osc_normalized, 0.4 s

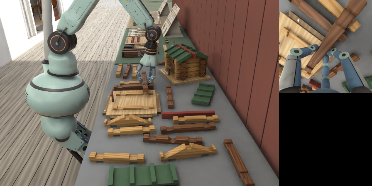R 338 -231 73, -14 6 -99, 93 -32 -16, 19, tips 0 -30 147, 4 8 146, -12 7 144. Base. Camera -182 -1366 604, 35 83 -43, 91 -40 -5

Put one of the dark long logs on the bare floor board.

[-0.218, -0.592, -0.019, -0.001, 0.005, -0.043, 0.94, 0.000, 0.007, -0.003, 0.000, 0.000, 0.000, -0.006, 0.000, 0.006, 0.000, 0.000, 0.000]
